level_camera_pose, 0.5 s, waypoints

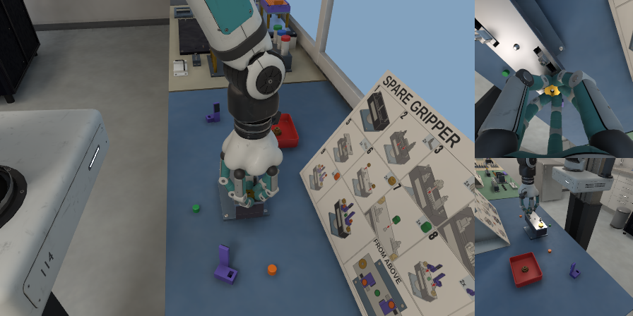R 25 452 436, 1 100 0, 15 0 -99, 15, tips 0 -17 145, 12 -9 145, 14 3 143, -5 15 145, -17 7 144. Camera 548, 0 64 77, 100 0 0
R506613359501600500515500401015t500500500i500500500m500500500r500500500l500500500

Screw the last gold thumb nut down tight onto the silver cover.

R505613359500600500514500401017t500499500i500499500m501501500r500500501l499500500
